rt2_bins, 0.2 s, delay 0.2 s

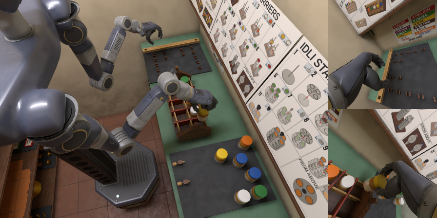R 530 -75 214, 14 -18 -97, 99 -1 14, 40, tips 15 20 124, 24 75 125, 6 75 125, -10 42 56, -22 42 51. L 425 458 191, 26 5 -96, -84 -47 -25, 45, tips 15 -17 124, 24 -77 125, 6 -77 125, -10 -41 66, -22 -39 59. Base. Camera 308 -485 944, 6 52 -85, 97 -22 -6

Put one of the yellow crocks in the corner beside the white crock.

0 127 126 112 128 128 128 188 128 128 128 128 128 128 128 128 128 128 128 128 128 128 128 128 128 128 128 128 128 135 128 128 128 128 128 128 128 128 128 128 128 128 128 128 128 128 128 128
